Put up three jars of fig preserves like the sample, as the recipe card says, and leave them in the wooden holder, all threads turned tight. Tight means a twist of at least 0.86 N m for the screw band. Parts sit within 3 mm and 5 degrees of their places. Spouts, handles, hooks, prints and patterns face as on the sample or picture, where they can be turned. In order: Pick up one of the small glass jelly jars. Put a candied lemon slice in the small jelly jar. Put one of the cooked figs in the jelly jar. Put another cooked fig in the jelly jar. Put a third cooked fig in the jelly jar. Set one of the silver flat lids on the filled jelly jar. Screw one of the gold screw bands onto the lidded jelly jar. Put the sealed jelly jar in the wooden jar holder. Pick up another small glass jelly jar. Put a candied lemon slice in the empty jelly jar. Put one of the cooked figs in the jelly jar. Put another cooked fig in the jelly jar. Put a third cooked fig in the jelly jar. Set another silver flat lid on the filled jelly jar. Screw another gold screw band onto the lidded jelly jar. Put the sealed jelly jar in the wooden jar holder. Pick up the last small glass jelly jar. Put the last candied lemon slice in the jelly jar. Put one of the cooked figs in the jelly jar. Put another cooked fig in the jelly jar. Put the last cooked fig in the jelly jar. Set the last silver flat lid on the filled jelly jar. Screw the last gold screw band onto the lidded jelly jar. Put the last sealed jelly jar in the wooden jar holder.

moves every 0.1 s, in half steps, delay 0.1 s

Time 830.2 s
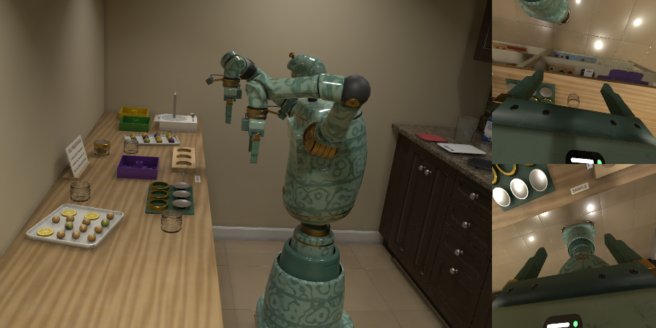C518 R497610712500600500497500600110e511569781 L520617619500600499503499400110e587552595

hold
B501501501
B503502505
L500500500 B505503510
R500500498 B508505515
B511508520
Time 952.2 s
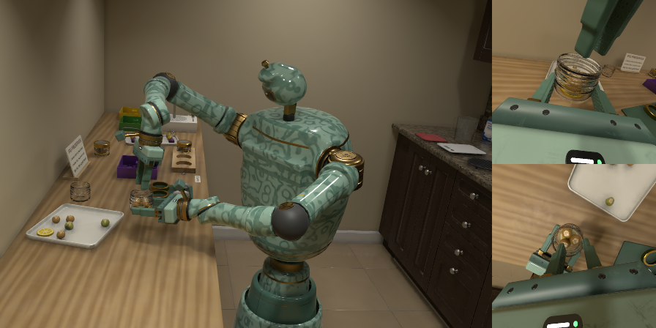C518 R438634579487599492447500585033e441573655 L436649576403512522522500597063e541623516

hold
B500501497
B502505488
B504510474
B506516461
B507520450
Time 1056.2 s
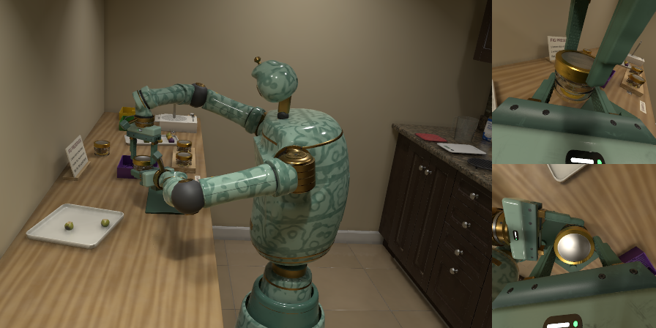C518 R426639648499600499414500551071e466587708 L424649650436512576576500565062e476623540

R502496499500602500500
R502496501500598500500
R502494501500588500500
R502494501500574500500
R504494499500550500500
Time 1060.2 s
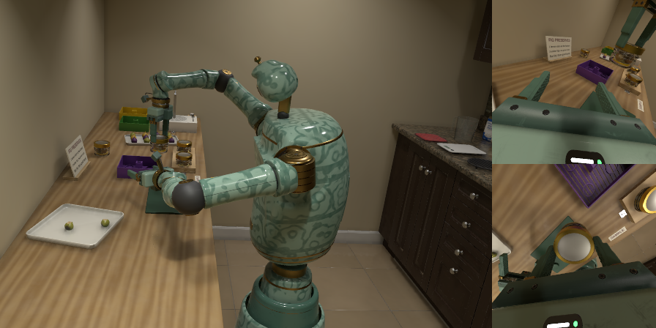C518 R434632696500600499539501592071e491578741 L425649650438512577578500563088e477623540

R515508606502496499500
R515510606502496499500
R515510606
R515508606502496499500
R515508606
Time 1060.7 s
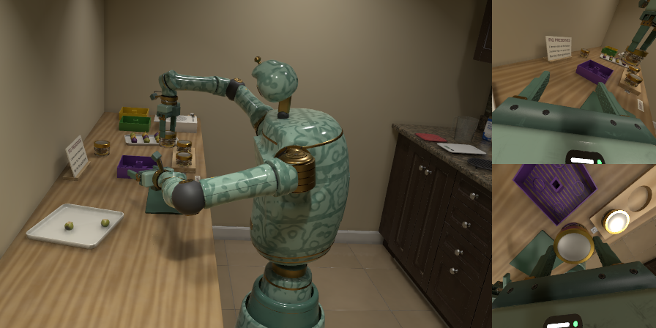C518 R437635725499600499536501593071e503588754 L425649650438512577578500563088e477623540

R515510606502496499500
R517510605
R517508605502498499500
R515510604502496499500
R514520602500496500500
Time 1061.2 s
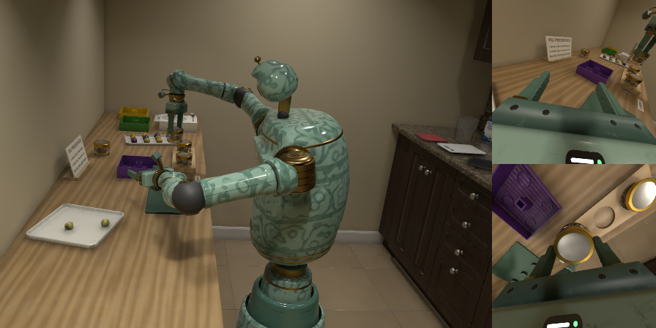C518 R441638753500600500533500594071e512597760 L425649650438512577578500563088e477623540

R514532592502496499500
R511540572502496499500
R507538550
R504522524
hold
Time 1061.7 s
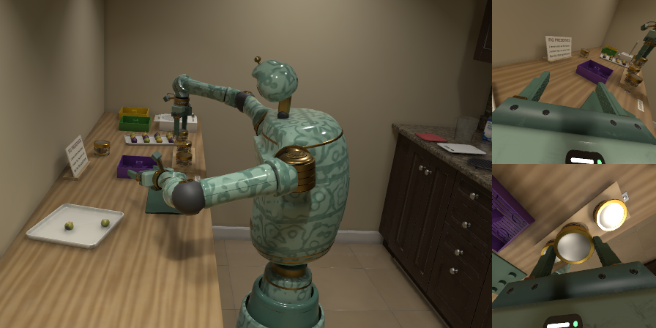C518 R444647775500600499530501595071e515601761 L425649650438512577578500563088e477623540

hold
hold
hold
R512524497
R523552494500502500500
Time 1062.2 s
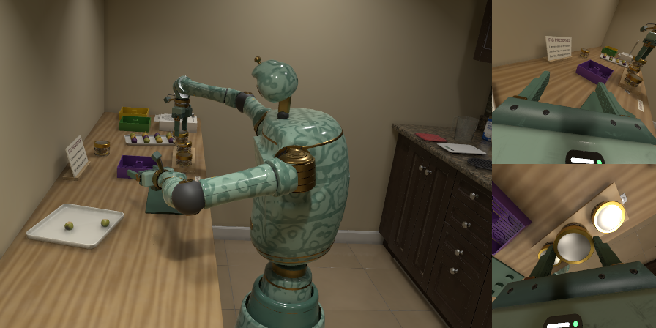C518 R444648776500600500530500595071e515602761 L425649650438512577578500563088e477623540

R525562493
R519556495500502500500
R512546497
R506536498
R502518499
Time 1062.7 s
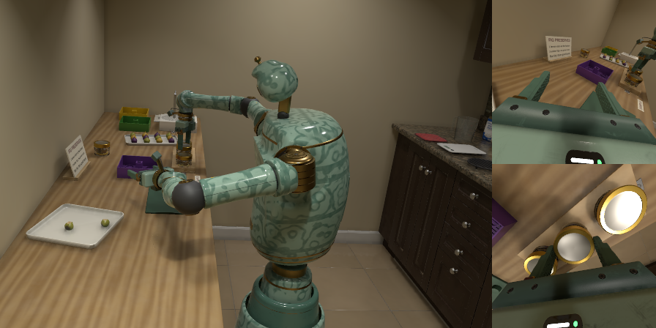C518 R449664774500600500531500595071e520607763 L425649650438512577578500563088e477623540

R502504499
hold
hold
R502500499
R502502499
hold
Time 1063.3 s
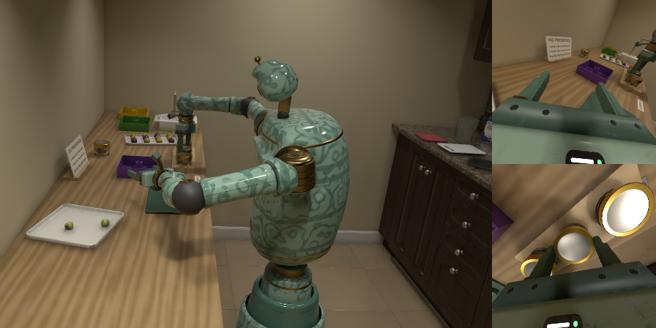C518 R449666774500600500531500595071e521607763 L425649650438512577578500563088e477623540

R501498498500500500510
hold
hold
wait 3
R502472499
R500444500
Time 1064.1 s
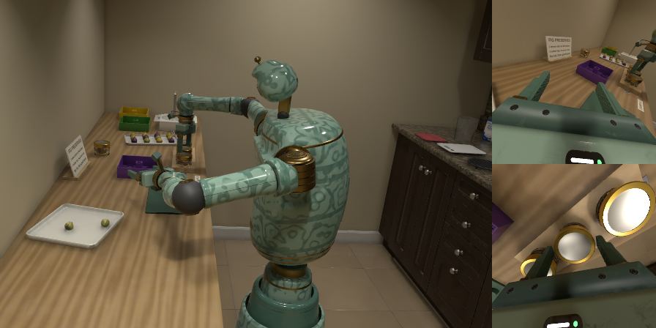C518 R450666774500600500531500595081e521607763 L425649650438512577578500563088e477623540

R500424500
R502418499
R502428499
R500442500
R500468500
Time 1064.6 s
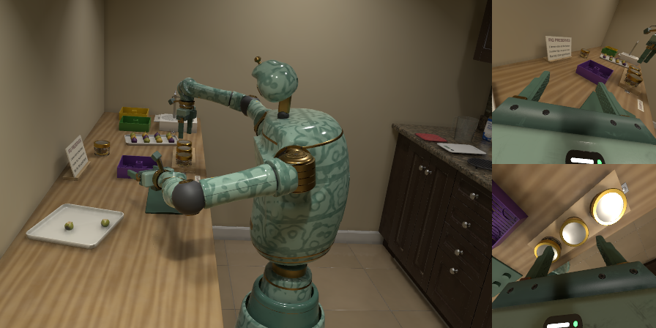C518 R450648774499600500531500595081e520605763 L425649650438512577578500563088e477623540

hold
hold
hold
R502498499
hold
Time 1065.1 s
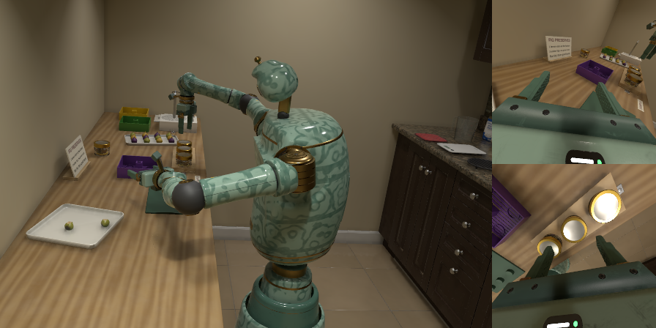C518 R450644774500600500531500595081e519604762 L425649650438512577578500563088e477623540

hold
hold
hold
hold
hold
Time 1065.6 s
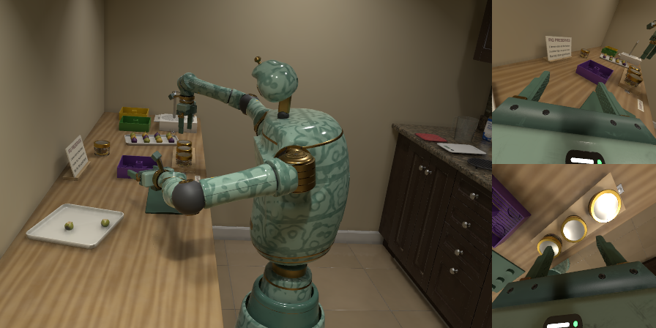C518 R450644774500600500531500595081e519604762 L425649650438512577578500563088e477623540

done
